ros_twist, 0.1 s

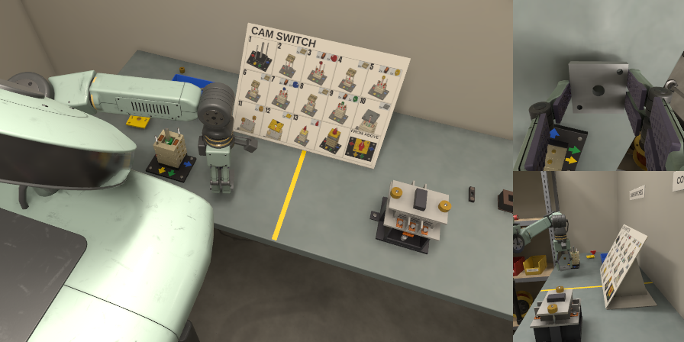R 520 -50 62, 0 0 -100, -96 -29 0, 57. Base. Camera -18 -299 885, 57 17 -80, 32 -95 2

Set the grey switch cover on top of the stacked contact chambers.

twist: {linear: {x: 0.017, y: 0.067, z: 0.227}, angular: {x: 0.00, y: -0.01, z: 1.35}}
gripper: {position: 0.054}
cmd_vel: {linear: {x: 0.000, y: 0.000}, angular: {z: 0.00}}
